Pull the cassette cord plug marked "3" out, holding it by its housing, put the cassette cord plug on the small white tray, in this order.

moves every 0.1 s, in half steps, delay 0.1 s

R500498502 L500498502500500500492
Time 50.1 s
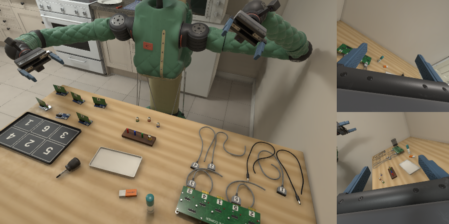C543 R394604414582507443443518420110e301634557 L560562390458516411415457532110e681609495

L498506498
L494522491501500496484
L487544481503502492500
L481566470506502491492
L478580464508502489500
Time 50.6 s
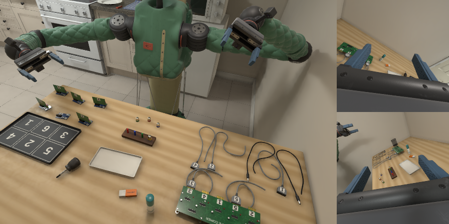C543 R394604414582507443443518420110e301634557 L558569387458519411414459532086e680610493

L475590459509502485492
L475588461509504483500
L475590461511504482492
L475590461511502482500
L475592459512502480492
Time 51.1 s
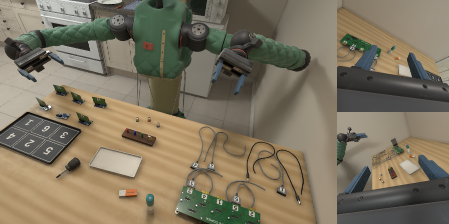C543 R394604414582507443443518420110e301634557 L551593375459533415410469531070e676617483

L475592459512504480500
L475592461512504480493
L477592461512504480500
L477590461512504480492e461536444
L477588459511504482500e465536449
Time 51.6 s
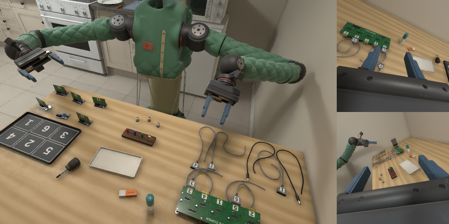C543 R394604414582507443443518420110e301634557 L545618364464549420407483532047e669627470

L477588461509502481496
L475592459509502483500
L477590457509502485500
L479582458509502485500
L481578460509502485500
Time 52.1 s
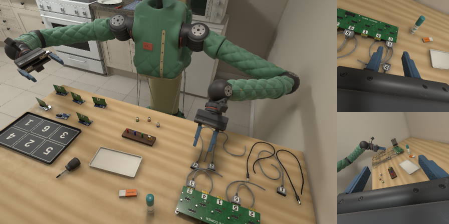C543 R393604414582507443443518420110e301634557 L538642352470561426406494533043e660636458

L484564465506502489500
L489544474505502493500
L495520485503500494500
L499506496
hold
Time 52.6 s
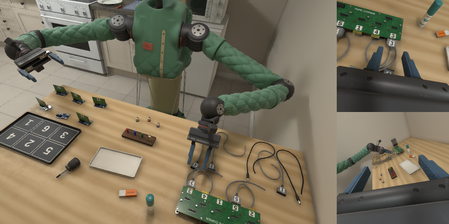C543 R393604414582507443443518420110e301634557 L535655345475567430406500534043e653642451

hold
hold
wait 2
L504496503
hold
hold
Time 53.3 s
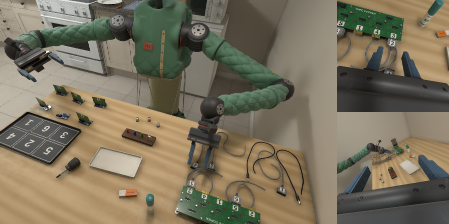C543 R393604414582507443443518420110e301634557 L535655345475566430406500534043e653642451

hold
hold
L500496502e499486494
Le501470492
Le501468492
Le501476494
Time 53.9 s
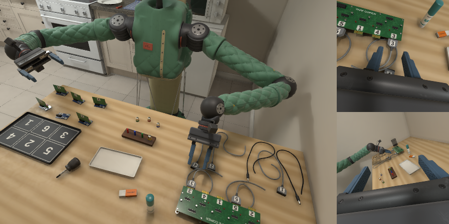C543 R393604414582507443443518420110e301634557 L535655345475566430406500534043e654639451

R502496502 Le501474494
hold
hold
hold
hold
L498508489
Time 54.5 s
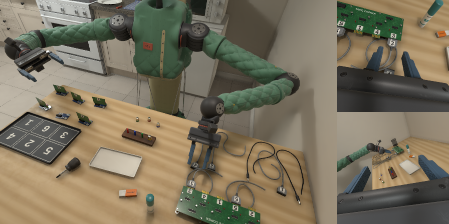C543 R394604414582507443443518420110e301634557 L535655345475566430406500534043e655633451

L494518479500502500500
L490532468
L487536461
L486536463e470518472
L489528470e478510478
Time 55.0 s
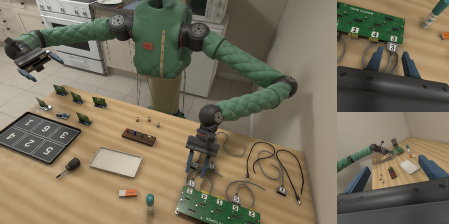C543 R394604414582507443443518420110e301634557 L533661338474567430406500535043e651636448

L491518480e481512482
L494510487
L499504494
hold
hold
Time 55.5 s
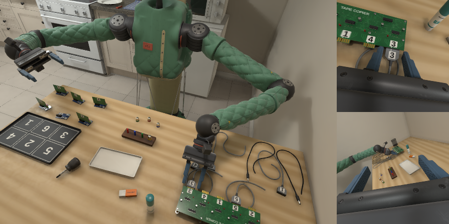C543 R393604414582507443443518420110e301634557 L531667333474567430406500535043e648638444

L502498502500500502460
L502498502500500502460
L502498500500500500460
L500496502500500500470
hold
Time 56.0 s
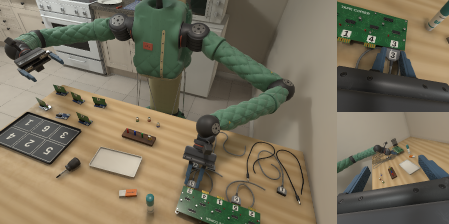C543 R394604414582507443443518420110e301634557 L531667333474567430406500535029e648638445

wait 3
L499496504
L501496506
L504496513
L505496517
L508496524
L508496526
L506496521
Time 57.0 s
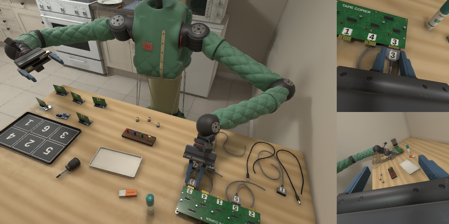C543 R394604414582507443443518420110e301634557 L532667335474566430406500534029e649638446

L506498513
hold
L501498504
hold
hold
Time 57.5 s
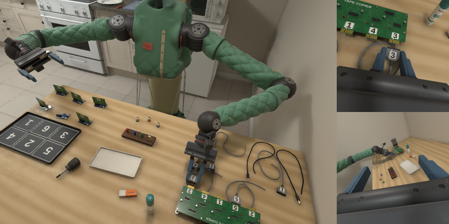C543 R394604414582507443443518420110e301634557 L533667338474566430406500535029e651638448

L504476503
L503452505
L503424507
L503404509500504500500
L502390511500508500500
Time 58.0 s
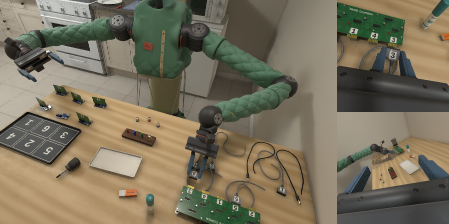C543 R394604414582507443443518420110e301634557 L533658339474566430406500535029e651635448

L496388513500514500500
L479390516500520500500
L460396519500524500500
L431416524500526500500
L410442528500528500500e452486451
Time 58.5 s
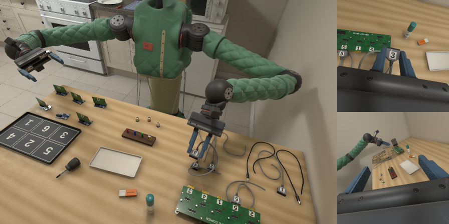C543 R394604414582507443443518420110e301634557 L529631342464566434412500548029e650626445

L393470529500526500500
L387486528500524500500
L387500528500524500500
L387500528500524500500
L387500528500522502500
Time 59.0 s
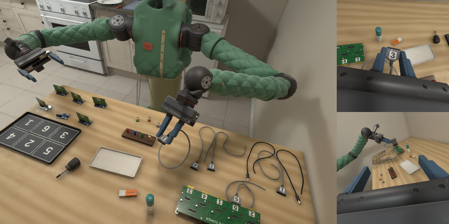C543 R393604414582507443443518420110e301634557 L501623349451567444425500566029e637625432

L389500529500520502500
L389500529500520500500
L393498527498520500500e417502453
L398498526498516502500
L404500525500514502500
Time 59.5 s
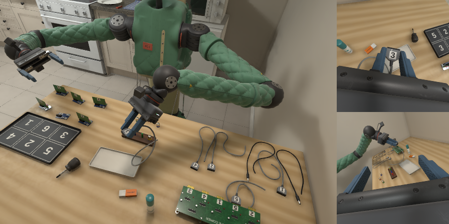C543 R393604414582507443443518420110e301634557 L471624356441567455439501580029e617627419

L423500521500510500500
L448498515500506500500
L476496510
L495496505500502502500
hold
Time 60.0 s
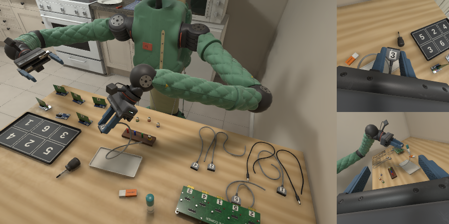C543 R393604414582507443443518420110e301634557 L453625360438567459446500584029e604627413

hold
hold
hold
hold
L504496501
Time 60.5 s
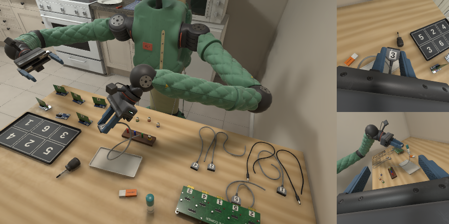C543 R393604414582507443443518420110e301634557 L453625360437566460446500584029e604628413

hold
hold
hold
hold
hold
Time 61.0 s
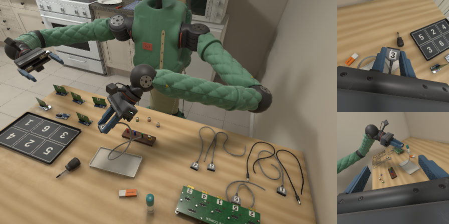C543 R393604414582507443443518420110e301634557 L453625360437566460446500584029e604627413

L502514502
L502534502
L504558501
L504576501
L504596503
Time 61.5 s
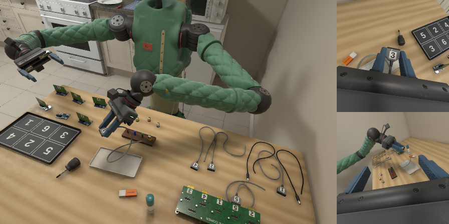C543 R393604414582507443443518420110e301634557 L453631360437566460446500584029e605631414

L504604503
L508596499
L511584496
L518568491
L523558488
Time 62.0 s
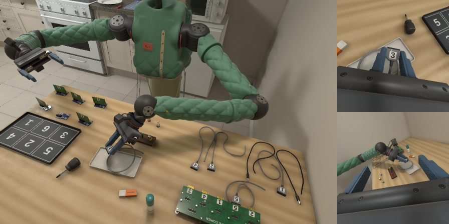C543 R393604414582507443443518420110e301634557 L455656360437566460446500584029e608643417

L520544489500500500500
L513534496
L506524499
L504518501
L504510503
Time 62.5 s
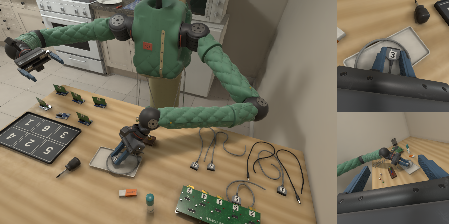C543 R393604414582507443443518420110e301634557 L458668357437567460446500584029e611648420

hold
L502498500
hold
L502498502500500500514
hold
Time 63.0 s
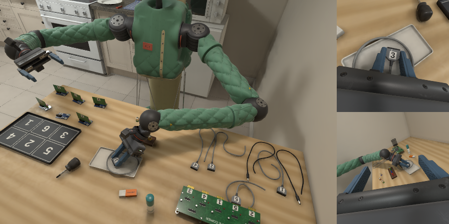C543 R393604414582507443443518420110e301634557 L458670357437567460446500584029e611649421

hold
L502496500
hold
hold
L502494502
L506482503
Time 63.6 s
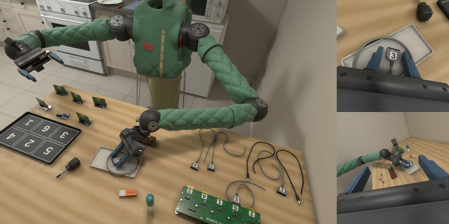C543 R393604414582507443443518420110e301634557 L458670357437567460446500584043e611649421

L509464506
L516444511
L523428516500500500540
L537420523500500500540
L546420529500500500540
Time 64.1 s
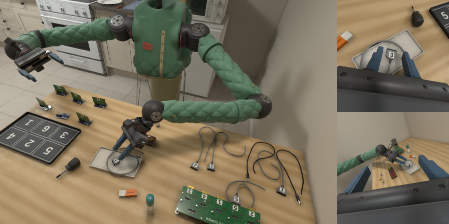C543 R393604414582507443443518420110e301634557 L462658360437567460446500584044e614644421

L548424529500500500540
L542434528500500500535
L531448522
L524464514
L513482508
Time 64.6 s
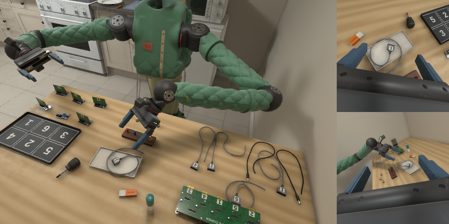C543 R393604414582507443443518420110e301634557 L472641366438567459446500584110e623635424

hold
hold
hold
hold
hold
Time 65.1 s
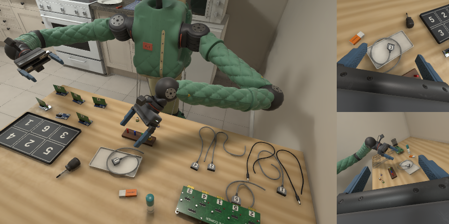C543 R393604414582507443443518420110e301634557 L473640367438567459446500584110e624634424

hold
hold
hold
hold
hold
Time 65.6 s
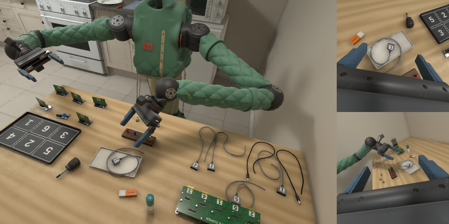C543 R393604414582507443443518420110e301634557 L473640367438567459446500584110e624634424

done
